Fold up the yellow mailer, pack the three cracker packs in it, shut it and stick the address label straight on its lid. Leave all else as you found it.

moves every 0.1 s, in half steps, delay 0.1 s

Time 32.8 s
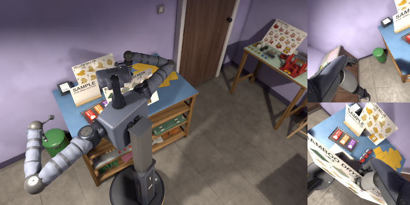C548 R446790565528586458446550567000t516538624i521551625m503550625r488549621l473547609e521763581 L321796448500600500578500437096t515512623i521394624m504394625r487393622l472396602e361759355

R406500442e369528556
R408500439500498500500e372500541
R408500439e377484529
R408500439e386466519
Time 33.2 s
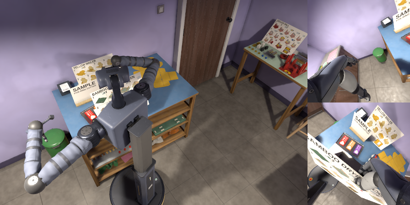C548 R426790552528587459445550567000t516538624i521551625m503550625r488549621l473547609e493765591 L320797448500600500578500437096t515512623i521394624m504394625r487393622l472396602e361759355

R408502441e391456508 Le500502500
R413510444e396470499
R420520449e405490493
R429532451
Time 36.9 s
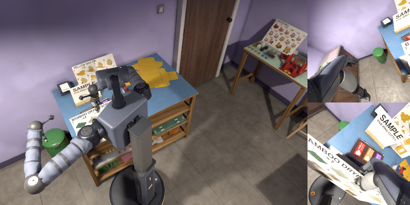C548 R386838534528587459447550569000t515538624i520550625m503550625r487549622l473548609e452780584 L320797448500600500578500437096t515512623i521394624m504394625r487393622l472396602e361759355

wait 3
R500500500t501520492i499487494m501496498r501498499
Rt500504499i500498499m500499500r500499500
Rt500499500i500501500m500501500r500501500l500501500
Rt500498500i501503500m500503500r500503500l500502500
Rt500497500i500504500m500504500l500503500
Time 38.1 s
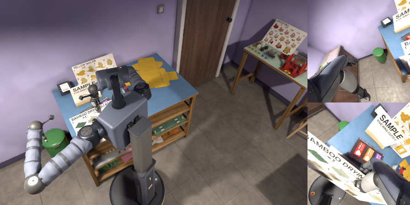C548 R386838534528587459447550569021t515527624i520565626m503562625r487562622l472563610e452780584 L320797448500600500578500437096t515512623i521394624m504394625r487393622l472396602e361759355

Ri501509500m500511500r501510499l501510499
Rr500507500l501504500
Rr500505500
hold
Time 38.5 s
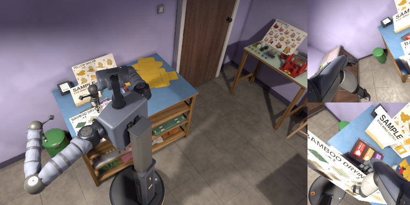C548 R386838534528587459447550569045t515517624i521576626m503576625r487576622l473578609e452780584 L320797448500600500578500437096t515512623i521394624m504394625r487393622l472396602e361759355

hold
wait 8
R498492502
R492476512500502500500
R486462521500504498500
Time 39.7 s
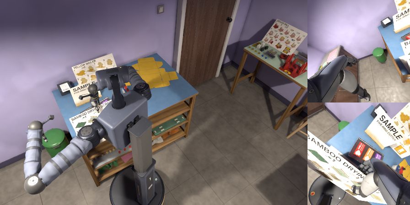C548 R386835535528587459448550569045t515516624i521577626m503577625r488577622l473579610e452779584 L320797448500600500578500437096t515512623i521394624m504394625r487393622l472396602e361759355

R483456526502504498500
R483454526502504498500
R485454526502504498500
R486460519
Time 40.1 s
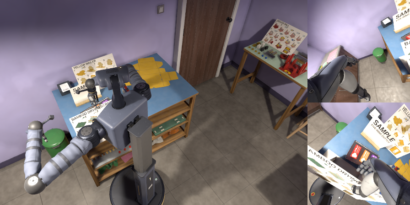C548 R382826541528587458451550571045t515516624i521577626m503577625r488577622l473579610e451774585 L320797448500600500578500437096t515512623i521394624m504394625r487393622l472396602e361759355

R492478510
hold
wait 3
R500502500
hold
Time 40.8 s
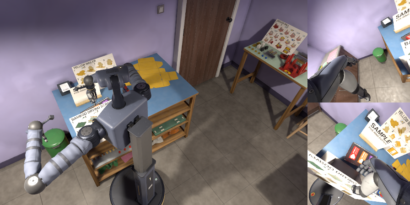C548 R381823542528587459451550571045t515516624i521577626m503577625r488577622l473579610e450773585 L320797448500600500578500437096t515512623i521394624m504394625r487393622l472396602e361759355

hold
hold
R500458500 L519500541500506500500
R503420504502500502500 L537500582500514500500
R517428523507494507500e523456514 L543500601500518500500
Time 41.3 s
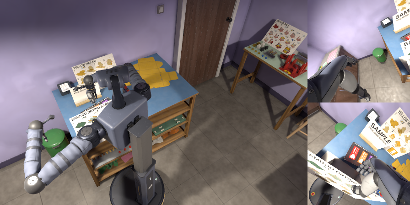C548 R381820542528587458451550571045t515516624i521577626m503577625r488577622l473579610e450772585 L322797451500600500577500436096t515512623i521394624m504394625r487393622l472396602e358759357

R536458544513486512500 L541498602500518500500
R546474556518482517500 L545498601500518500500
R552480557521480520500 L547498599500516500500
R552482557521478520500 L544498597500516500500e443504602
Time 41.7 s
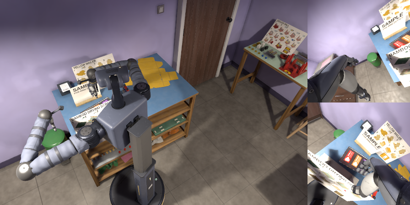C548 R388808552522593471439536571045t515516624i521577626m503577625r488577622l473579610e465764590 L332797476500600500566500425096t515512623i521394624m504394625r487393622l472396602e339762380

R551482557521478520500 L541500590500516500500e455500597
R549482557519480521500 L524500556
R549482557518480519500 L508500519502504502500
R550482555520480518500
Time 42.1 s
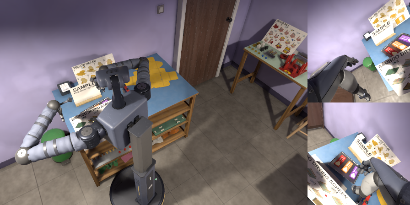C548 R398804566510599488424515563045t515516624i521577626m503577625r488577622l473579610e488764591 L339797491500600499560499420096t515512623i521394624m504394625r487393622l472396602e332762394

R549484549520482518500 L501500494500500500500
R531490530513488512500
L500500500
hold
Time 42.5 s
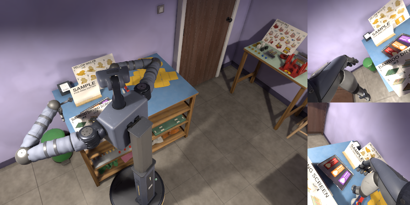C548 R406802574500600501417500556045t515516624i521577626m503577625r488577622l473579610e502764589 L339796491500600500559500419096t515512623i521394624m504394625r487393622l472396602e332762394

R496502501
hold
hold
R504498497
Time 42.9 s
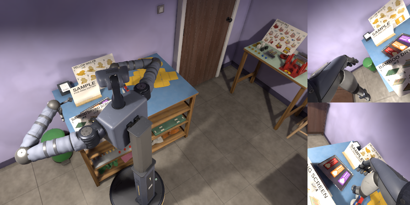C548 R406802575500600500417500555045t515516624i521577626m503577625r488577622l473579610e502764589 L339797491500600500559500419096t515512623i521394624m504394625r487393622l472396602e332762394

R502498500
hold
hold
hold
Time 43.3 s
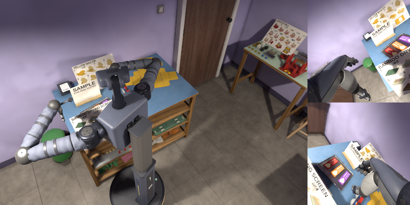C548 R406802575500600500417500555045t515516624i521577626m503577625r488577622l473579610e502763589 L339797491500600500559500419096t515512623i521394624m504394625r487393622l472396602e332762394

hold
B499500498
B494500492
B488500482
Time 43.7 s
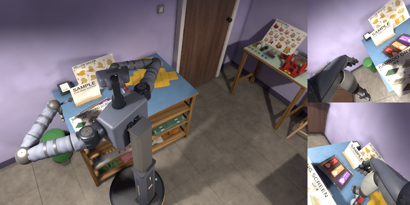C548 R407802575500600500417500556045t515516624i521577626m503577625r488577622l473579610e504763588 L339797491500600500559500419096t515512623i521394624m504394625r487393622l472396602e333762394

R505498497 B482500472
L508496498 B476501463
R510498498 B470501454
B465502447
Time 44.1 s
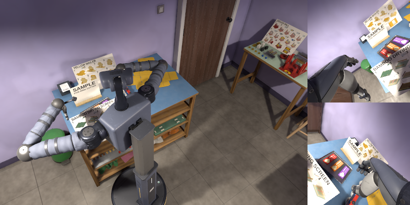C548 R421802574501600500421500562045t515516624i521577626m503577625r488577622l473579610e519763580 L347797495500600500553500415096t515512623i521394624m504394625r487393622l472396602e334762399

B461502441
L502498500 B457503436
B453503430
B450503426
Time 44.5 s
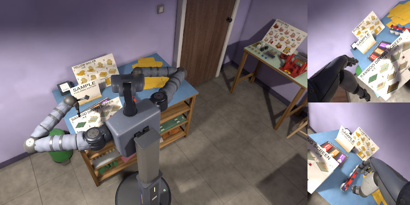C548 R461802565501600500436500577045t515516624i521577626m503577625r488577622l473579610e562763547 L373797504500600500534500406096t515512623i521394624m504394625r487393622l472396602e340762415

B448504423
R501498496 B447504420
R502498498500502500500 B447504421
B447504422
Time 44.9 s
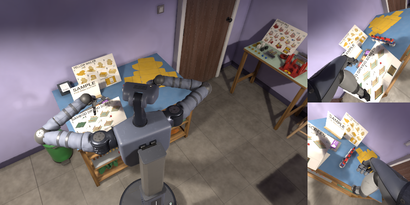C548 R504802545500600500456500590045t515516624i521577626m503577625r488577622l473579610e598763503 L404796507500600500511500401096t515512623i521394624m504394625r487393622l472396602e350762428

R496498499500500500500 B447504422
B449504424
B452504428
R498500500 B455503434
